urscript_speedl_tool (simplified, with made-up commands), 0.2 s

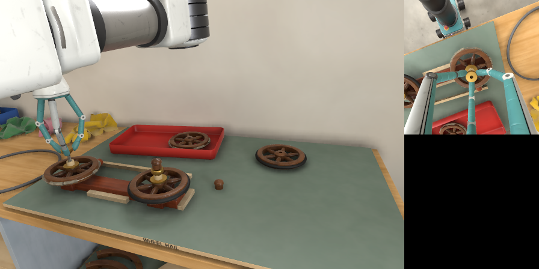R -376 292 657, -1 100 0, -35 -1 94, 24, tips 0 -19 198, 17 9 199, -15 9 199. Base. Camera 415, -2 38 92, 100 6 0

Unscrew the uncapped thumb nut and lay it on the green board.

speedl(in_tool([-0.078, -0.023, -0.059, 0.03, -0.01, 0.17]), a=5)
rq_move(241)
set_thumb([0.000, 0.000, 0.000])
set_index([0.000, 0.000, 0.000])
set_middle([0.000, 0.000, 0.000])
set_base([0.000, 0.000, 0.00])
